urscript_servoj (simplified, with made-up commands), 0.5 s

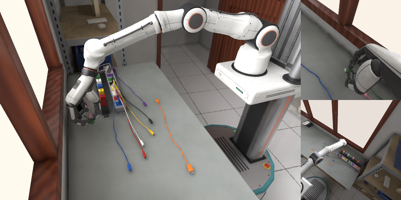R joints 6 69 42 -129 -59 154, 871 44 58, -17 22 -96, 92 37 -8, 0, tips 24 51 155, 30 80 157, 9 64 89, -14 60 79, -31 60 72. Torso joints 566. Base. Camera 825 720 651, -25 -76 -61, -95 31 0
servoj([0.1117, 1.2046, 0.7330, -2.2448, -1.0262, 2.6962])
rq_move(254)
set_thumb([0.024, 0.051, 0.155])
set_index([0.030, 0.080, 0.157])
set_middle([0.009, 0.064, 0.089])
set_ring([-0.014, 0.060, 0.079])
set_little([-0.031, 0.060, 0.072])
set_torso([0.566])
set_base([0.000, 0.000, 0.0000])

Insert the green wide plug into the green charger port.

servoj([0.1632, 1.1751, 0.6896, -2.1353, -1.1623, 2.3395])
rq_move(255)
set_thumb([0.027, 0.066, 0.147])
set_index([0.029, 0.067, 0.150])
set_ring([-0.014, 0.061, 0.079])
set_little([-0.030, 0.059, 0.072])
set_base([0.000, 0.000, 0.0001])
